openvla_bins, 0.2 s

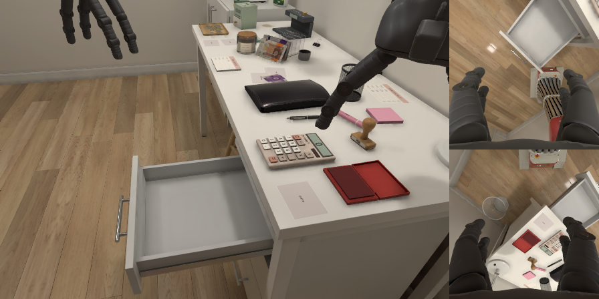R 194 -21 344, -1 80 60, -83 -34 43, 126, tips 18 -74 147, 18 74 147, -18 74 147, -18 -74 147. L -242 -210 577, 1 79 61, 81 36 -47, 126, tips 18 74 147, 18 -74 147, -18 -74 147, -18 74 147. Camera 1191, 1 -80 -60

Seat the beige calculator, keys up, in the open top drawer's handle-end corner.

128 128 128 128 128 128 255 128 128 128 128 128 128 128 128 128 128 128 128 161 140 136 132 141 132 255 128 128 128 128 128 128 128 128 128 128 128 128
